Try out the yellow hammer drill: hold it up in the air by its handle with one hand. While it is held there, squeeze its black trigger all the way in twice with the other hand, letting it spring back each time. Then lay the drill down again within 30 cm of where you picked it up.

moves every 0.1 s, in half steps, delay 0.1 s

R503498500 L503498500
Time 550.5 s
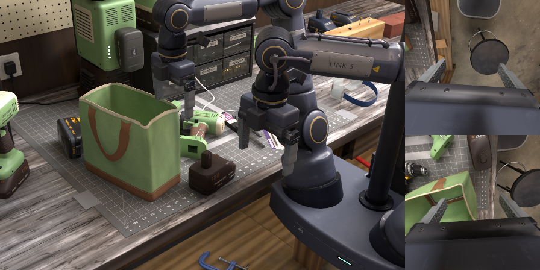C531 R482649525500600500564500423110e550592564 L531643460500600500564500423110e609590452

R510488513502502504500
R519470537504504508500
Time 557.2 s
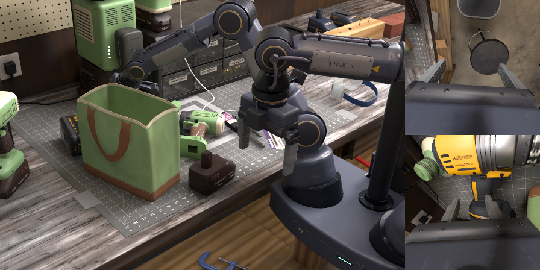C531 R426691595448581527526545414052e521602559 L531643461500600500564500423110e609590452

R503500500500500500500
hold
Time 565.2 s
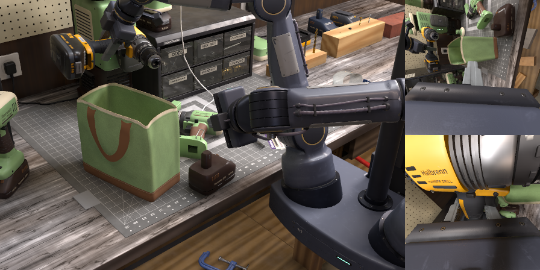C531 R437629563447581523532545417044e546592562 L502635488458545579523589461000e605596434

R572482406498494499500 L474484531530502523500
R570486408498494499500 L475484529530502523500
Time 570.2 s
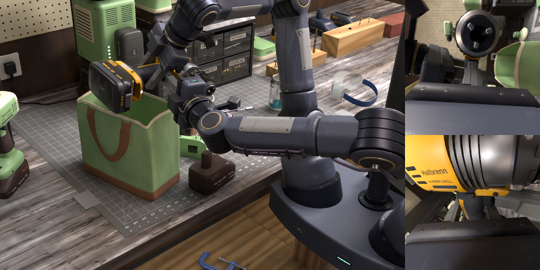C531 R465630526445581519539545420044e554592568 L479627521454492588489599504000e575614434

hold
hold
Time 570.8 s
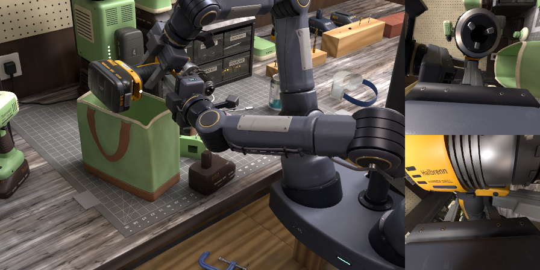C531 R465630526445581519539545420044e554592568 L479627521454492588489599504000e575614435

hold
hold
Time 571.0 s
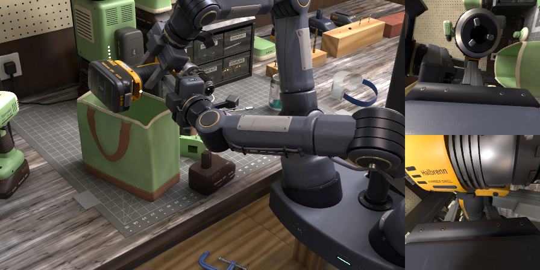C531 R465630526445581519539545420044e554592568 L479627521454492588489599504000e575614435

hold
hold
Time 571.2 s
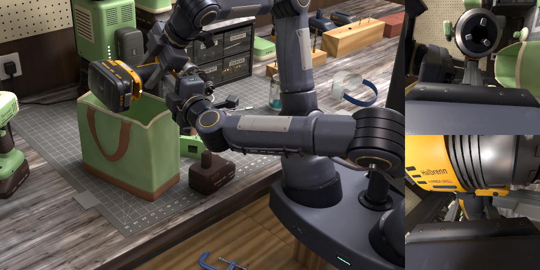C531 R465630526445581519539545420044e554592568 L479627521454492588489599504000e575614435

hold
hold
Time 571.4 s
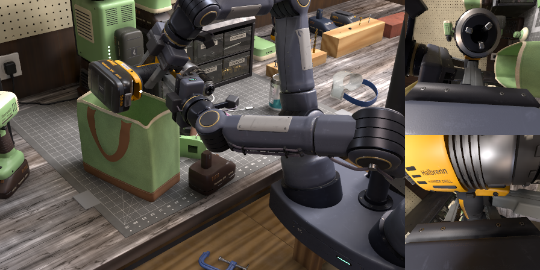C531 R465630526445581519539545420044e554592568 L479627521454492588489599504000e575614435

hold
hold
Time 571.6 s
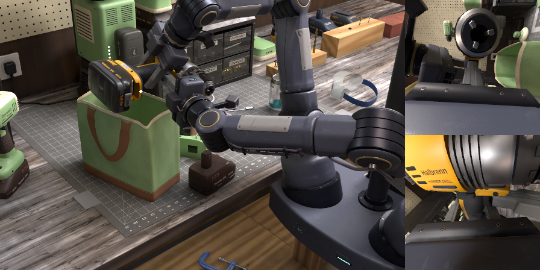C531 R465630526445581519539545420044e554592568 L479627521454492588489599504000e575614435

hold
hold
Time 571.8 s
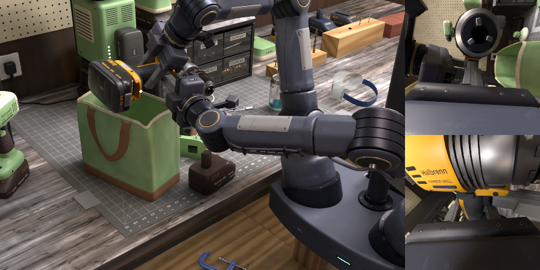C531 R465630526445581519539545420044e554592568 L479627521454492588489599504000e575614435

hold
hold
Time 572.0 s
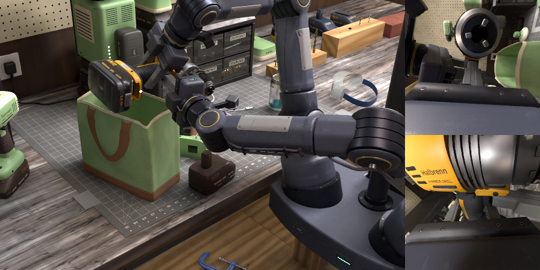C531 R465630526445581519539545420044e554592568 L479627521454492588489599504000e575614435

hold
hold
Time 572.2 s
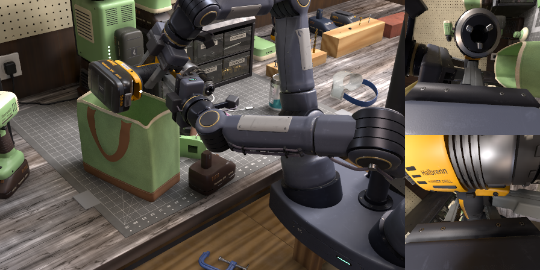C531 R465630526445581519539545420044e554592568 L479627521454492588489599504000e575614435

hold
hold
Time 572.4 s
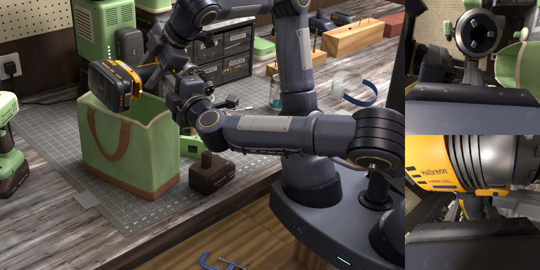C531 R465630526445581519539545420044e554592568 L479627521454492588489599504000e575614435

hold
hold
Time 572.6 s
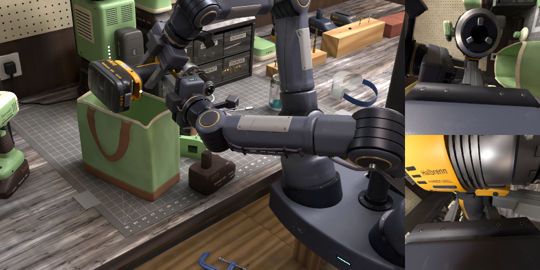C531 R465630526445581519539545420044e554592568 L479627521454492588489599504000e575614435

L506496500
L510498495
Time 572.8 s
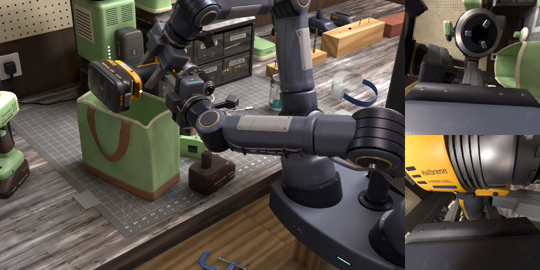C531 R465630526445581519539545420044e554592568 L479627521454492588489599504000e575614434

L512498492
L511498491
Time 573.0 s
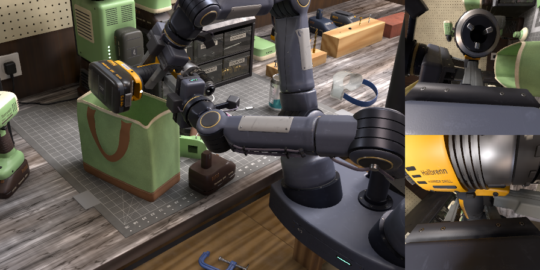C531 R465630526445581519539545420044e554592568 L480627520453492588489599504000e576614433

L511498491
L512498489
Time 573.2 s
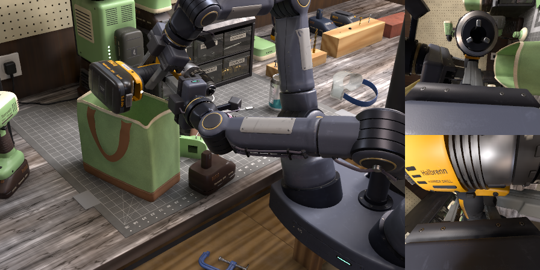C531 R465630525445581519539545419044e554592568 L481627519453492588489599504000e577614433

L519500474
L529500456
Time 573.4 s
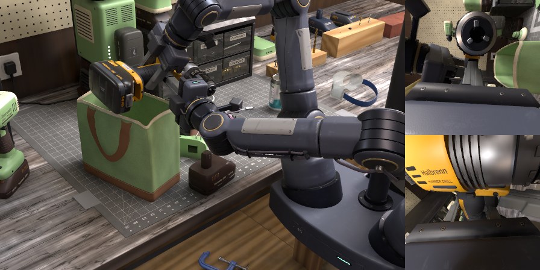C531 R466630525445581519539545420044e554592568 L482627518453492588489599504000e578613431

R499486510 L536502439
R489486522498502499500 L540504431e540486468
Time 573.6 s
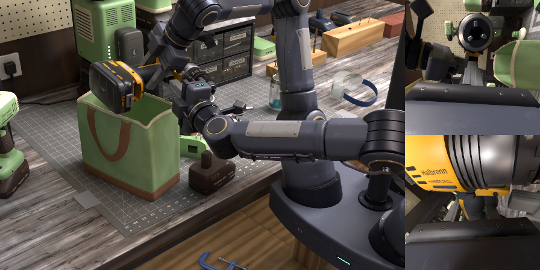C531 R465630525445582518539545420044e554592568 L485628511453492588489599504000e582612428

R480486536498504499500 L540506431
R478486539498504499500 L536504439500502500500
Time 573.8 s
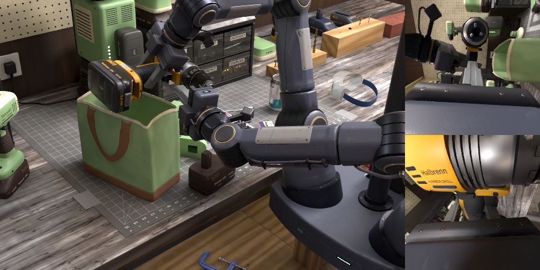C531 R463629528445582519539544419044e555592568 L488628506453492588489599504000e587611424

R471486546501504498500 L532502446
R467484551500504500500 L528502455
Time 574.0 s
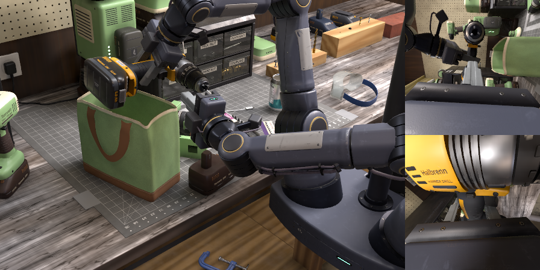C531 R459630534446582520538545419044e554592568 L492629498454492588489599504000e590610422

R461484559500506500500 L518502476
R457484566
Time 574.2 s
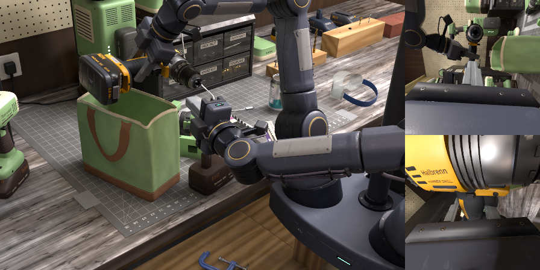C531 R456629538446582520537545419044e554592567 L494629495454492588489599504000e592609420

R452484572498506499500 L504498501
R448484579
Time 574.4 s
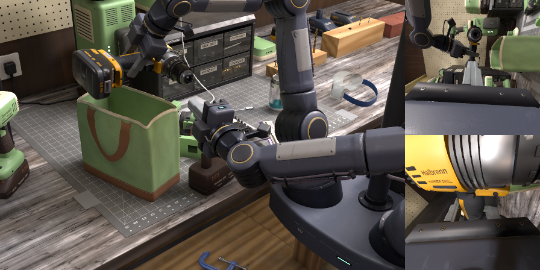C531 R450629545446582521536545418044e552592565 L494630495454492588489599504000e592609420

R447486584498506499500
R447490584500506500500
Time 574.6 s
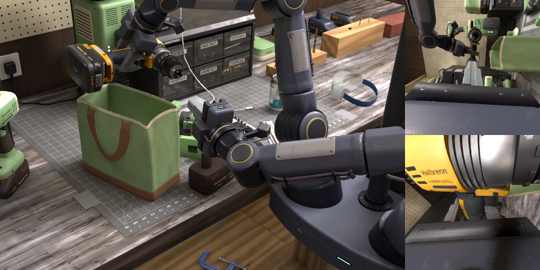C531 R443630556447582522535544417044e549592563 L494630495454492588489599504000e592609420

R446492588499506502500
R448498589499506502500
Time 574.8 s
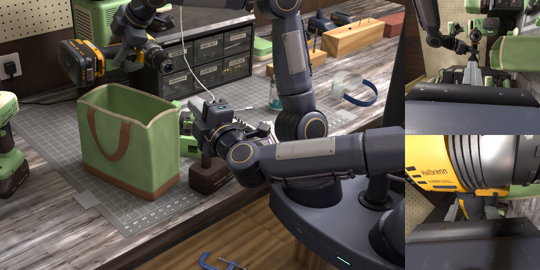C531 R436630565447582523533544417044e545592561 L494630495454492588489599504000e592609420

R452506588500506500500
R454516585500506500500
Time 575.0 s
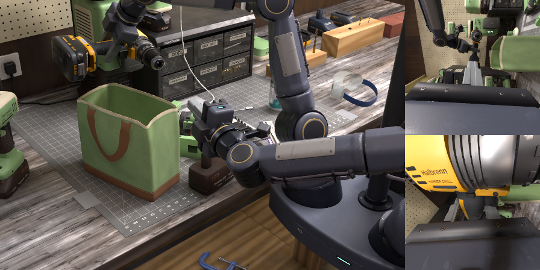C531 R432632572448582523532544416044e539593559 L494630495454492588489599504000e592609420

R457528584500506500500
R464540580498506499500
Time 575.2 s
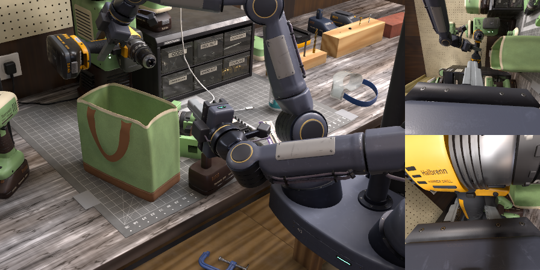C531 R426635580448582524531544416044e534595558 L494630495454492588489599504000e592609420

R475556573498506499500
R485566561
